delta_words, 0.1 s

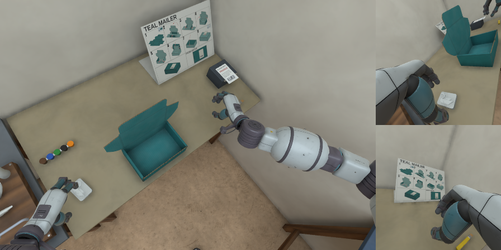R 266 809 469, -30 88 37, 6 -37 93, 38, tips 21 29 153, 30 87 154, 6 87 154. L -283 833 54, 6 98 18, 1 18 -98, 76, tips 21 -10 153, 30 -107 155, 6 -107 154. Base. Camera 950, 15 90 41, 99 -16 0

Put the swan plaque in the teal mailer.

R down 2 tipaway 0t500500500 L left 1 down 5 away 12 tipnear 2 cw 9 tipleft 1 open 1t500500500i500500500m500500500 B500500500
